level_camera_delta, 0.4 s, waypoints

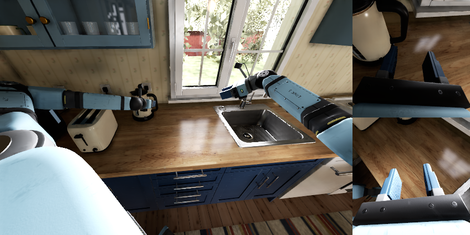R 247 258 559, -73 54 41, 49 0 87, 44. L -176 390 691, 26 46 85, 96 -4 -27, 50. Camera 590, 0 59 81, 100 0 0

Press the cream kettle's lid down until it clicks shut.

done
